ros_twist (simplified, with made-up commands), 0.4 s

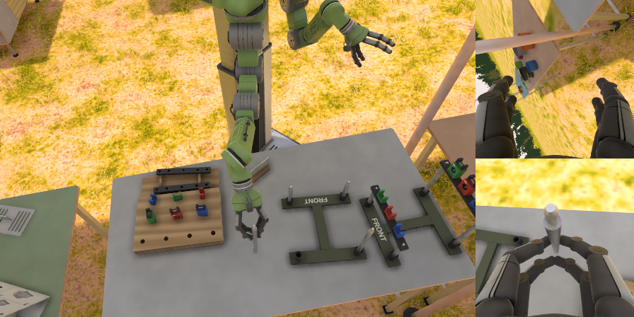R 469 -663 182, 51 -37 -78, -58 -81 1, 9, tips 18 -12 146, 18 13 145, -18 5 143, -18 -5 143. L 407 194 282, 73 26 -63, -66 4 -75, 126, tips 18 74 147, 18 -74 147, -18 -74 147, -18 74 147. Base. Camera 747 -938 1139, -43 39 -81, 76 65 -9

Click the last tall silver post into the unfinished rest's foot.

right_twist: {linear: {x: 0.188, y: 0.120, z: -0.004}, angular: {x: 0.00, y: 0.01, z: 0.01}}
right_gripper: {position: 0.000}
right_thumb: {thumb_x: 0.000, thumb_y: 0.000, thumb_z: 0.000}
right_index: {index_x: 0.000, index_y: 0.000, index_z: 0.000}
right_middle: {middle_x: 0.000, middle_y: 0.000, middle_z: 0.000}
right_ring: {ring_x: 0.000, ring_y: 0.000, ring_z: 0.000}
left_twist: {linear: {x: 0.000, y: 0.001, z: 0.000}, angular: {x: 0.00, y: 0.00, z: 0.00}}
left_gripper: {position: 0.126}
left_thumb: {thumb_x: 0.000, thumb_y: 0.000, thumb_z: 0.000}
left_index: {index_x: 0.000, index_y: 0.000, index_z: 0.000}
left_middle: {middle_x: 0.000, middle_y: 0.000, middle_z: 0.000}
left_ring: {ring_x: 0.000, ring_y: 0.000, ring_z: 0.000}
cmd_vel: {linear: {x: 0.000, y: 0.000}, angular: {z: 0.000}}
